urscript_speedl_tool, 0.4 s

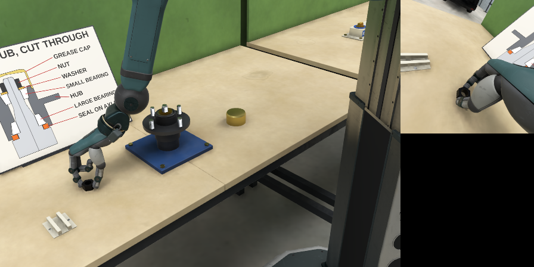R -291 584 801, -4 97 -22, -98 0 19, 11, tips 15 30 124, 16 67 126, 6 44 70. Base. Camera 599, -2 50 87, 100 5 0

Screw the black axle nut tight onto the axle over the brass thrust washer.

speedl(in_tool([-0.001, -0.007, -0.041, 0.00, 0.00, 0.01]), a=5)
rq_move(255)
set_thumb([0.000, 0.002, -0.001])
set_index([0.000, 0.000, 0.000])
set_middle([0.000, 0.000, -0.008])
set_base([0.000, 0.000, 0.000])
